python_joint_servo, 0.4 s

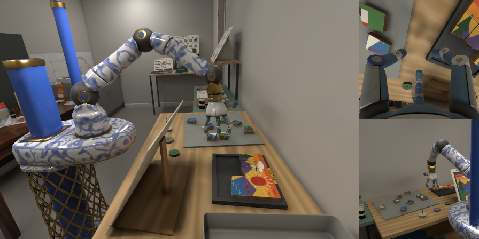R joints -24 49 -34 84 28 51 83, 617 6 87, 8 -6 -100, -17 -99 5, 61, tips 0 -38 147, 33 20 147, -33 19 147. Torso joints 589. Base. Camera 525 -754 448, -9 93 -35, 100 7 -6
arm.servo_j([-0.417, 0.851, -0.594, 1.465, 0.486, 0.895, 1.449])
arm.gripper.move(0.061)
arm.move_thumb(0.000, -0.038, 0.147)
arm.move_index(0.033, 0.020, 0.147)
arm.move_middle(-0.033, 0.019, 0.147)
torso.move(0.589)
base.move(0.000, 0.000, 0.000)

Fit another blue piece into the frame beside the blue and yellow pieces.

arm.servo_j([-0.517, 0.873, -0.548, 1.416, 0.484, 0.981, 1.538])
arm.move_thumb(0.000, -0.039, 0.147)
arm.move_index(0.033, 0.019, 0.147)
arm.move_middle(-0.033, 0.020, 0.147)
